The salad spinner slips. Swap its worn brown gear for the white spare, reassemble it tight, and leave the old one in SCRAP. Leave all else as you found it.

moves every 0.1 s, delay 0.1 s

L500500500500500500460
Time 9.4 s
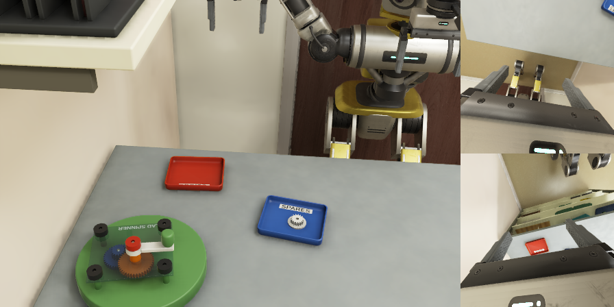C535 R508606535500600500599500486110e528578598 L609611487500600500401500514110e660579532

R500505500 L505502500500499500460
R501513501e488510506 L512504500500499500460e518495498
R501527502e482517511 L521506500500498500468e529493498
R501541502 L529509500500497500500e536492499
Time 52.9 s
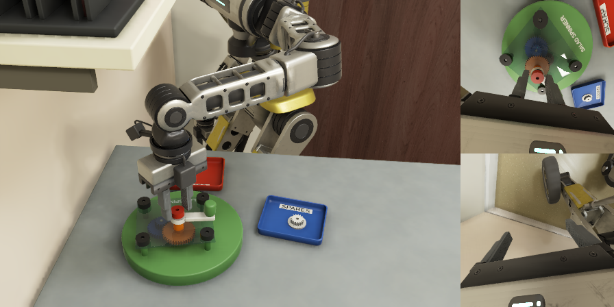C535 R481769635500600500546500411110e520656654 L480647415500600500589500546033e542588451

L501500500500557500500
L500500500500558500500
L500501500500558500500
L500500500500557500500e499498500
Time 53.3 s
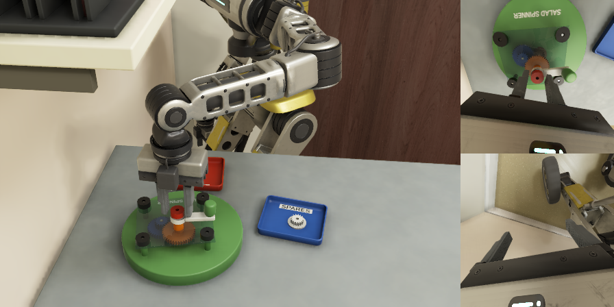C535 R481769635500600500546500411110e520656654 L480647415500600500592500462033e542589451

L500500500500557500500
L500499500500558500500
L500500500500558500500
L500500500500558500500
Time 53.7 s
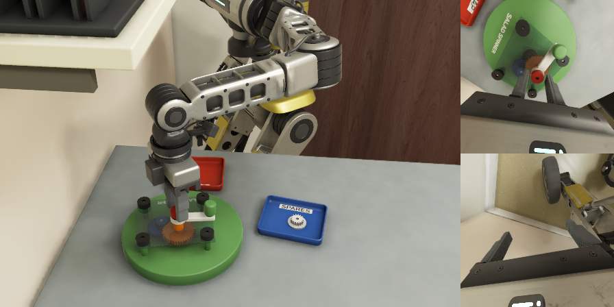C535 R481769635500600500546500411110e520656654 L480647415500600500520500402033e543589451

L500500500500557500500
L500500500500557500500e500499500
L500500500500558500500
L500500500500558500500
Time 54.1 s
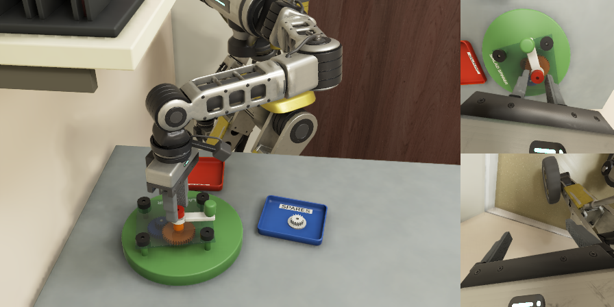C535 R481769635500600500546500411110e520656654 L480647415500600500446500416033e543589451

L501501500500557499500
L500500500501557500500e499499500
L500500500501558500500
L500500500500558500500
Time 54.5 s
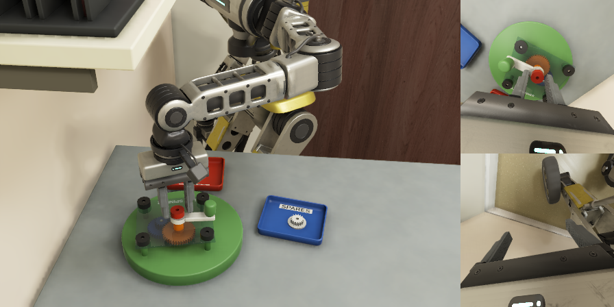C535 R481769635500600500546500411110e520656654 L480647415500600500401500487033e543589451

L500500500500556500500
L500500500500538500500
L500500500500515500500
hold
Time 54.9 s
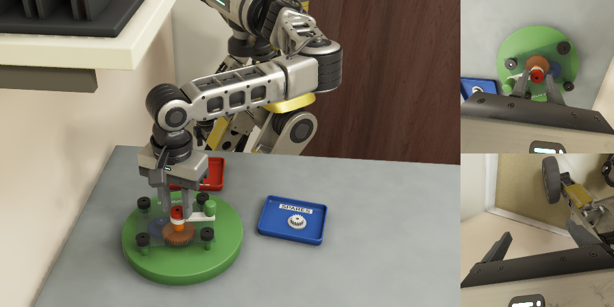C535 R481769635500600500546500411110e520656654 L480647415500600500409500542033e543590450

hold
L500500500500499500467
hold
L500500500500500500500
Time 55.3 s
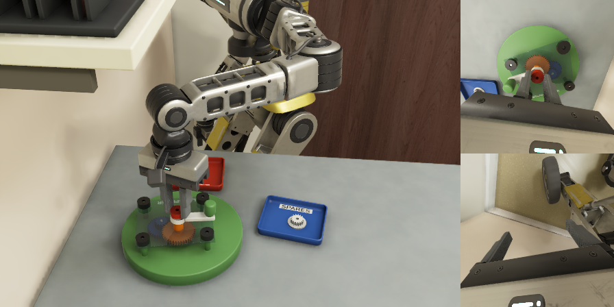C535 R481769635500600500546500411110e520656654 L480647415500600500409500541024e543590450

hold
L500500500500491500500
L500500500500469500500e498495500
L500500500500450500500
L500500500500443500500
